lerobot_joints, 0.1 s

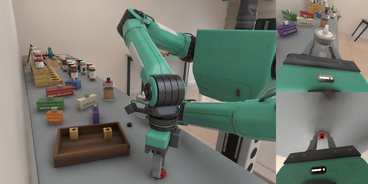R joints 106 -5 -118 77 -66 66 128, 578 122 22, 0 0 -100, -83 -56 0, 34. L joints 85 18 -115 119 -34 -24 -67, 416 -179 46, 14 -97 -22, -99 -15 0, 58. Torso joints 594. Base. Camera 857 414 355, -55 -78 -31, -82 56 3
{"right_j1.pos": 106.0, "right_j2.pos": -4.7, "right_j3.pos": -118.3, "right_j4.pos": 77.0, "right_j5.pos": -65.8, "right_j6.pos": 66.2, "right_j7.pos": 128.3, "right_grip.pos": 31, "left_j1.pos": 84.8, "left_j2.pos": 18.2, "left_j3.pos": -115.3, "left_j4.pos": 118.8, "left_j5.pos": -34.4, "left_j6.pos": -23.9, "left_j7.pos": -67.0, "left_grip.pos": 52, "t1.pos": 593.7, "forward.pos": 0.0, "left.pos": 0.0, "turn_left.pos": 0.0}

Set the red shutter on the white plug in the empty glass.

{"right_j1.pos": 105.7, "right_j2.pos": -4.8, "right_j3.pos": -118.4, "right_j4.pos": 77.0, "right_j5.pos": -66.1, "right_j6.pos": 66.0, "right_j7.pos": 128.4, "right_grip.pos": 31, "left_j1.pos": 84.8, "left_j2.pos": 18.3, "left_j3.pos": -115.3, "left_j4.pos": 118.8, "left_j5.pos": -34.5, "left_j6.pos": -24.0, "left_j7.pos": -67.1, "left_grip.pos": 47, "t1.pos": 593.7, "forward.pos": 0.0, "left.pos": 0.1, "turn_left.pos": 0.0}
